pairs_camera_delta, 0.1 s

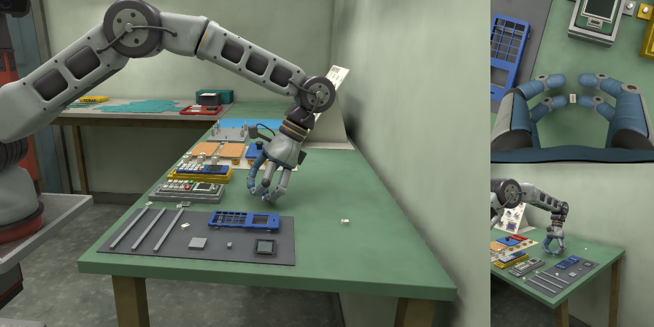R 27 71 781, -47 86 18, -18 -30 94, 16, tips 18 -16 131, 18 16 131, -18 16 130, -18 -16 131. Base. Camera 1141, 0 -95 -31

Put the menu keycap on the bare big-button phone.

position x=+0 y=+0 z=+0 rotation rx=+0.0 ry=+0.0 rz=-0.1 grip=-1 thumb thumb_x=+0 thumb_y=+1 thumb_z=+0 index index_x=+0 index_y=-1 index_z=+0 middle middle_x=+0 middle_y=+0 middle_z=+0 ring ring_x=+0 ring_y=+1 ring_z=+0 | base forward=+0 left=+0 turn_left=+0.0
